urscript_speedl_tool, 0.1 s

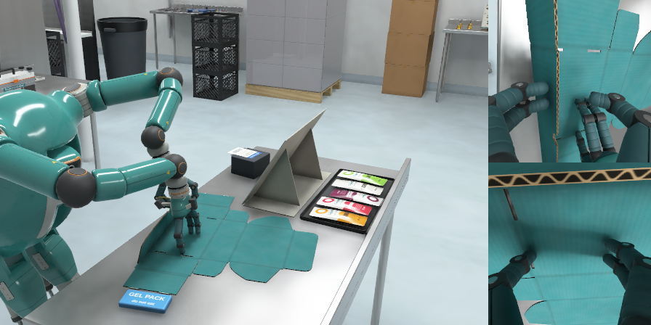R -157 777 1319, 14 99 -1, 23 -2 97, 95, tips 0 -56 145, 12 56 147, -12 56 147. L -186 729 1449, 37 93 -8, 90 -37 -21, 50, tips 0 33 130, 12 -34 130, -12 -34 130. Base. Camera 797, 0 37 93, 100 -1 0

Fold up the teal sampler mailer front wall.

speedl(in_tool([0.000, 0.000, 0.000, 0.00, 0.00, 0.00]), a=5) # right
rq_move(59) # right
set_thumb([0.000, 0.000, 0.000]) # right
set_index([0.000, 0.000, 0.000]) # right
set_middle([0.000, 0.000, 0.000]) # right
speedl(in_tool([0.002, -0.039, -0.020, 0.00, 0.00, 0.00]), a=5) # left
rq_move(164) # left
set_thumb([0.000, 0.000, 0.000]) # left
set_index([0.000, 0.000, 0.000]) # left
set_middle([0.000, 0.000, 0.000]) # left
set_base([0.000, 0.000, 0.00])
